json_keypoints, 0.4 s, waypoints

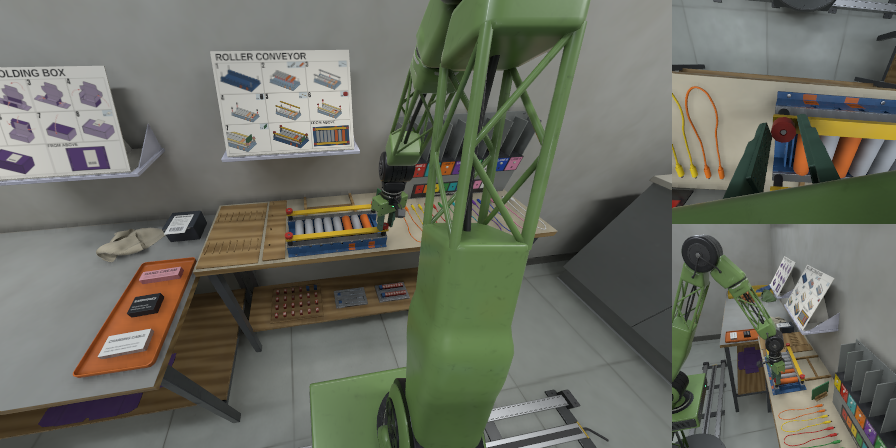R 592 -82 77, 0 0 -100, -32 95 0, 35. Base. Camera 23 182 627, 74 -11 -66, -15 -99 0
{"arm": {"points": [592.2, -81.5, 196.9, 601.2, -107.8, 77.0, 583.6, -56.2, 76.8]}, "base": [0.0, 0.0, 0.000]}

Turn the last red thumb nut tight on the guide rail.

{"arm": {"points": [591.7, -81.4, 197.1, 614.8, -96.9, 77.2, 569.6, -66.5, 77.0]}, "base": [0.0, 0.2, 0.000]}
